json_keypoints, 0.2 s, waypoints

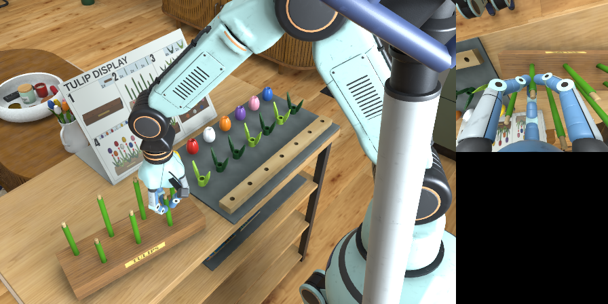R 376 233 126, -1 0 -100, 68 73 -1, 6, tips 0 -11 146, 11 6 146, -9 5 146. Base. Camera -118 590 833, 48 -55 -68, -76 -65 0
{"arm": {"points": [376.2, 232.8, 245.6, 366.7, 223.1, 125.7, 384.4, 241.9, 125.5], "thumb": [0.0, -10.5, 145.5], "index": [10.5, 5.8, 145.8], "middle": [-9.0, 4.7, 146.0]}, "base": [0.0, 0.0, 0.000]}

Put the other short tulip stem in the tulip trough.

{"arm": {"points": [376.1, 233.0, 243.6, 368.7, 225.4, 123.6, 382.4, 240.0, 123.5], "thumb": [0.0, 3.0, 137.9], "index": [-9.3, -4.4, 132.8], "middle": [11.0, -4.3, 133.0]}, "base": [0.2, 0.4, 0.000]}
